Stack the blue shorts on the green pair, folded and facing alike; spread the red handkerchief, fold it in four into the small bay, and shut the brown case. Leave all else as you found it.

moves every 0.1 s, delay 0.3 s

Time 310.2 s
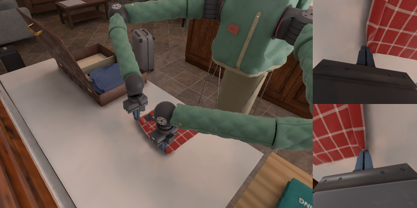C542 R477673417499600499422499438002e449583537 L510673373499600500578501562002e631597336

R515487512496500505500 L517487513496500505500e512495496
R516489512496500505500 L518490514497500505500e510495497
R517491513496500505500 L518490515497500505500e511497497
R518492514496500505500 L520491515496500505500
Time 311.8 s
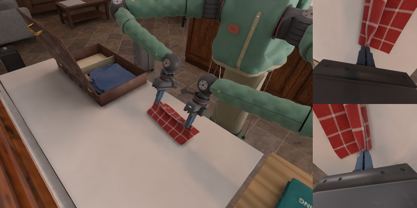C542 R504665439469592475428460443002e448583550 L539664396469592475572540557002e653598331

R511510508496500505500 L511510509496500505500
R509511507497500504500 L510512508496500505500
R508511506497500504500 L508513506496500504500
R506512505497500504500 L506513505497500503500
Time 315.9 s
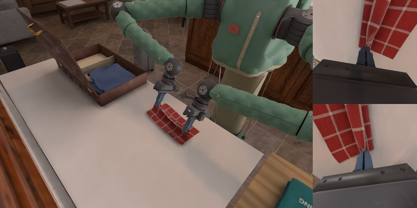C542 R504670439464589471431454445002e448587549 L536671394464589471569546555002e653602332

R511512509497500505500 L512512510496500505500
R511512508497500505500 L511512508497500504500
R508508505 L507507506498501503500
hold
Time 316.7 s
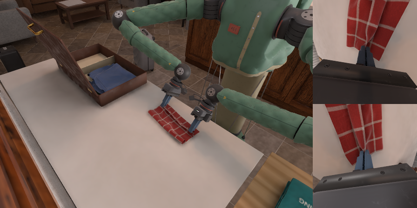C542 R510679444455582464436443449002e450596547 L543679400455582465564558551002e657609334

L504499502
L505499503
R502499501500500500510 L504498503500499500510
R502498502500500500505 L504498503500499500506
R502498502500500500514 L503498503500500500514
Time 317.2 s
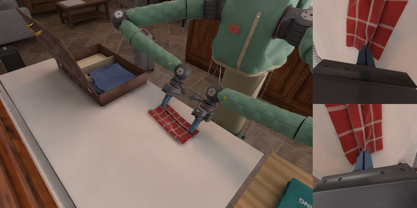C542 R510679444455582464436443449002e450596547 L544679400455582465564558551002e657609334

R503498503 L503498503
R504498503499500501519 L503498503500500500513
R504497503e500498497 L504498503
R505497504500500500500 L505498504
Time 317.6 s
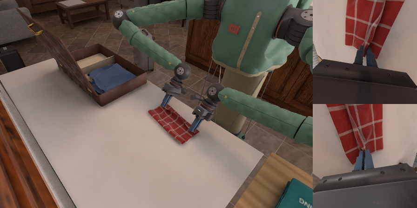C542 R511679445455582465436443449008e450596547 L545678401455582465564557551016e657610334

R507497505 L506497505
R508498507 L507497506
R510497509 L509497507
R512497510501500499503 L511498509500500499503
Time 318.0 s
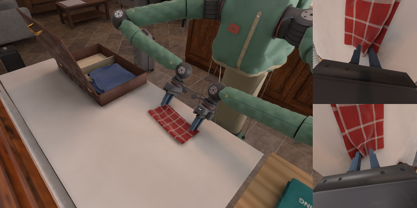C542 R513678446455582464436442449024e450595547 L547678403455582465564557551024e658610334

R514497511 L512497510
R514497511501500499500 L512497510501500499500e501499499
R513497510501500499500 L512496510e500497499
R511495507501500498503 L512495509501500499503e501497499
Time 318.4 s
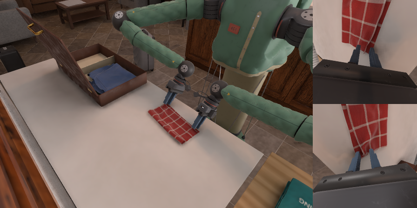C542 R517677450456583465435443449027e450597547 L551677406456582465564557551027e658611334

R508492504501501497500 L510493507502500497500e502498499
R506488502501502496503 L510490505503500496505e503494498
R506481500502503493500 L510484504504500495500
R507476499502505490500e497485505 L510479503505500493504
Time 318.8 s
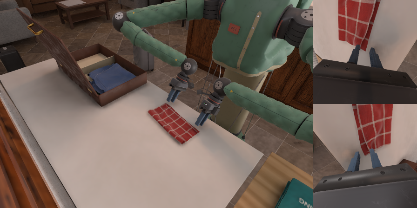C542 R522675453458584466434446448030e450597547 L555676409457584466566554553030e659610334

R508474498501507488500e498483504 L510476502506500492500
R507477498501509488504e499488504 L510476501506500492503
R507483497501510489500 L510478498506500493500
R507489495501510491500 L509481495505500494503
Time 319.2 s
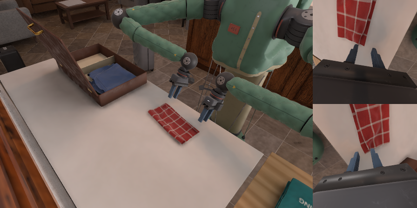C542 R525666453469591471422458453037e449592548 L560667411467590474571543557042e660604332

R507493493501511492500 L510482493504500495500
R506494492501512492504 L511482492503500495503
R505494490501514491500 L513483489503500495500
R505494488500515491500 L514483488504500495503
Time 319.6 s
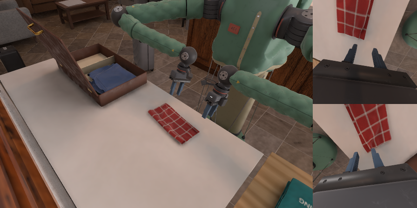C542 R527662451476594477412469464037e449591547 L563660409473594479574534559045e665597330

R505495487500516492500 L516484486504500496500
R504496485500517493500 L517483484503500496500
R503496484500517493500e503505484 L517485483502500496500
R503496483500517493503e503504483 L517485482502500496504
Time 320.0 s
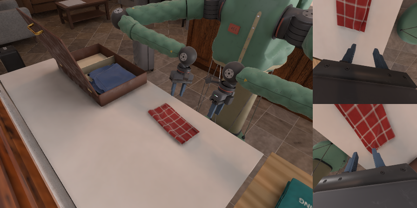C542 R529660446484597482403481484041e449593543 L569653403480597485576525560051e674591330

R503496483500517494500 L517487482502500496500e528486501
R502497483501518494504 L518487481502500497500
R502497483501518494500 L518487481502500497500
R501498483500518495500 L518488481502500497503
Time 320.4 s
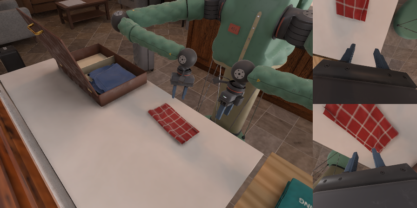C542 R530659438489598486401490508044e450595537 L576648396485598488577519561055e687585330

R501498482500519496500 L517489480
R501498482500519496500 L517490480501500498500
R501498482500518496500 L517490480501500498500
R501498481500518496500 L516490480501500498500
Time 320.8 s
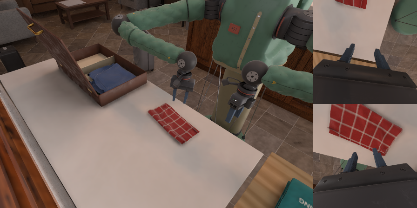C542 R531658430493599489406497534045e452599531 L584643387489599491578515561058e700581333

R500498482501519497500e505506481 L516491480
R500498483501518497500e504504483 L516492481501500498503
R501499490500511498500 L511495488
L504497496
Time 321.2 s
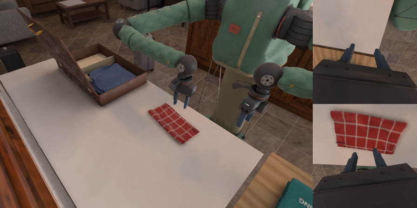C542 R531658422496600492419502559045e454602524 L591640378491599493578512562058e713579336

R500499501
hold
hold
hold
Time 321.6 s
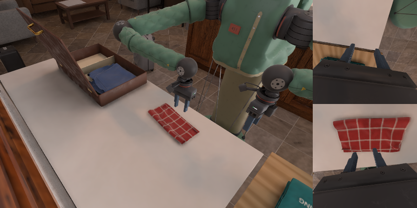C542 R531658419497600493425503566045e454602522 L593639375492599494578510562058e716578338

hold
hold
hold
R499499502 L499498503
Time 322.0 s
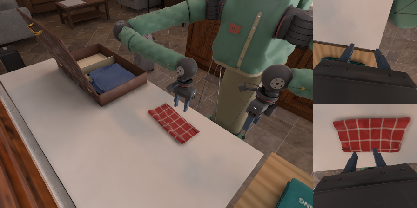C542 R531658419497600493425503566045e454602521 L593639375492599493578510562061e717578338

hold
R500498502
L500498501
hold
R501500499
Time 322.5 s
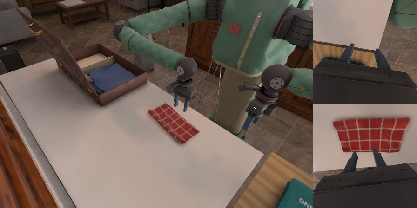C542 R531658419497600493425503566045e454602522 L593639375492599493578510562061e716578338

R506505486502503500500
R512511473503506500497
R514514466504507500500
R513514468503507500500
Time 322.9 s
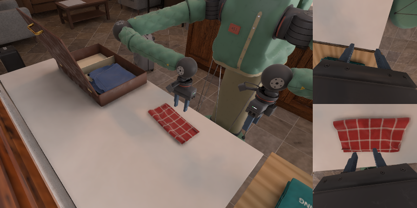C542 R531658418497600493425503566045e455603519 L593639375492599493578510562061e716578338

R511513472503506500500
R509513478502505500500e513508472
R507513483501504500500
R505513488501503500500
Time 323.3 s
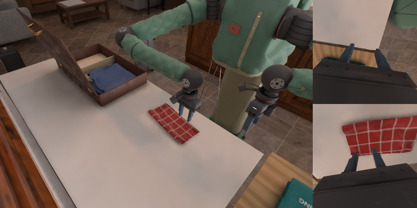C542 R537664405497600499432499574042e461608503 L593639375492599494578510562061e716578338

R503514492501502500500
R502514494
R501515496500501500500
R502514498500501500500
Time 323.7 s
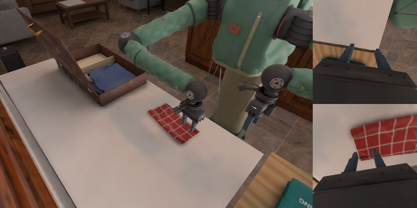C542 R540670398497600502436497577042e465611496 L593639375492599493578510562061e716578338

R501513499
R501511499500501500500
R500509500
R500507501
